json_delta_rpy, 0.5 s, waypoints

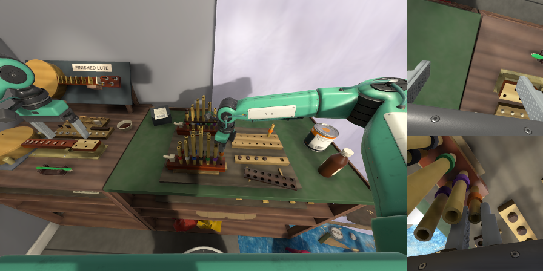R 550 -89 1044, 1 0 -100, 89 -47 1, 14. L 478 467 1202, 0 0 -100, 0 100 0, 110. Base. Camera 132 1 1529, 72 0 -70, -1 -100 0

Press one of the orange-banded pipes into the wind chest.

{"right": {"position": {"x": 1.3, "y": -0.8, "z": -3.9}, "rotation": {"roll": -0.2, "pitch": 0.4, "yaw": 0.0}, "grip": 0.00}, "left": {"position": {"x": 3.9, "y": 0.2, "z": -1.7}, "rotation": {"roll": 0.0, "pitch": 0.1, "yaw": 0.0}}}
